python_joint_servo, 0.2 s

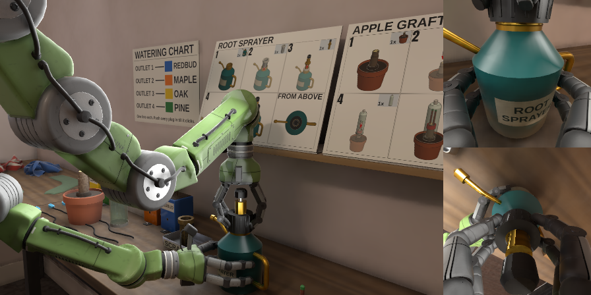R joints -9 33 5 78 112 156 171, 588 -118 156, -1 -1 -100, 65 -76 0, 38, tips 19 -27 146, 18 27 146, -18 29 146, -18 -27 145. L joints -38 5 5 58 36 25 45, 584 -117 57, 91 -40 -11, -40 -92 0, 94, tips 18 55 147, 18 -55 148, -18 -55 148, -18 55 147. Torso joints 777. Base. Camera -22 -715 455, 67 73 -15, 73 -68 0
right.servo_j([-0.160, 0.571, 0.079, 1.367, 1.963, 2.726, 2.992])
right.gripper.move(0.038)
right.move_thumb(0.019, -0.027, 0.146)
right.move_index(0.018, 0.027, 0.146)
right.move_middle(-0.018, 0.029, 0.146)
right.move_ring(-0.018, -0.027, 0.145)
left.servo_j([-0.665, 0.091, 0.080, 1.004, 0.625, 0.436, 0.791])
left.gripper.move(0.094)
left.move_thumb(0.018, 0.055, 0.147)
left.move_index(0.018, -0.055, 0.148)
left.move_middle(-0.018, -0.055, 0.148)
left.move_ring(-0.018, 0.055, 0.147)
torso.move(0.777)
base.move(0.000, 0.000, 0.000)

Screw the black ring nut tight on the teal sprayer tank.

right.servo_j([-0.159, 0.579, 0.070, 1.373, 1.956, 2.737, 3.021])
right.gripper.move(0.024)
right.move_thumb(0.019, -0.023, 0.145)
right.move_index(0.018, 0.021, 0.144)
right.move_middle(-0.018, 0.022, 0.145)
right.move_ring(-0.018, -0.021, 0.144)
left.servo_j([-0.688, 0.102, 0.088, 0.972, 0.697, 0.498, 0.698])
left.gripper.move(0.079)
left.move_thumb(0.018, 0.026, 0.145)
left.move_index(0.019, 0.001, 0.136)
left.move_middle(-0.018, 0.000, 0.137)
left.move_ring(-0.017, -0.002, 0.136)
